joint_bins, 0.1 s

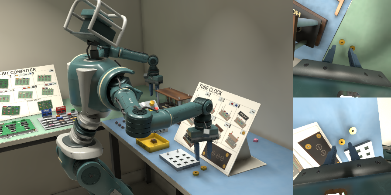R joints 109 109 -114 121 -98 88 -62, 270 -475 859, 0 0 -100, -97 24 0, 37. L joints 109 52 -122 87 103 -75 45, 505 339 885, -1 1 -100, -27 96 1, 40. Torso joints 340. Base. Camera -531 -1579 1512, 44 85 -28, 88 -47 -5

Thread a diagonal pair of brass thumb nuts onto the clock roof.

128 128 128 128 128 128 128 86 125 128 128 127 127 131 128 92 128 128 128 128
